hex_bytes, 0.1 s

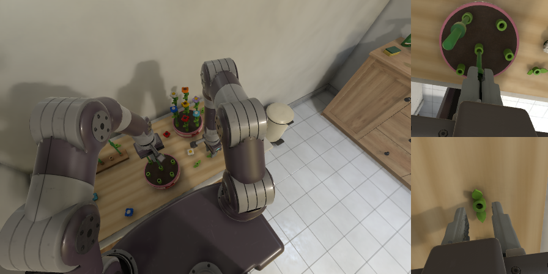R 29 828 420, 0 100 0, 53 0 -85, 32. L -210 696 330, 0 100 0, 86 0 51, 7. Base. Camera 881, 0 85 52, 100 0 0

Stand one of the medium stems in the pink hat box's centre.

800800800800800800A8A7FE804828800800800FFF800800800
